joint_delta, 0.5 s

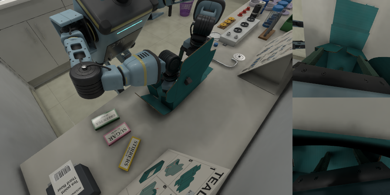R joints 130 24 -98 100 -96 77 -122, 541 -59 16, 17 6 -98, 34 -94 0, 70. L joints 145 28 -107 100 -69 80 -24, 506 108 87, -7 -4 -100, 100 -1 -7, 107. Torso joints 265. Base. Camera 773 -435 595, -45 38 -81, 70 71 -5

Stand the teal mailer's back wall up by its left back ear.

R486494488489489491500501 L491493488483483481489471 B500500500
